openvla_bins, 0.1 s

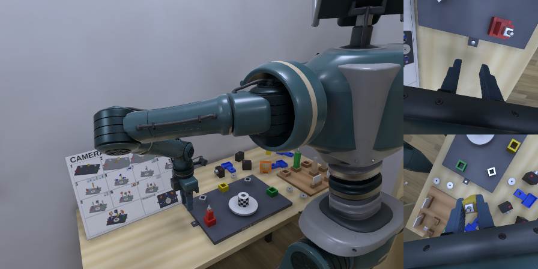R 284 -30 1022, -6 100 5, -94 -8 33, 19. L -51 240 852, 6 91 40, 48 33 -81, 32. Base. Camera 662, -6 -91 -40

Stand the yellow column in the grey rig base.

106 138 124 130 148 137 0 128 128 128 128 128 128 74 128 128 128
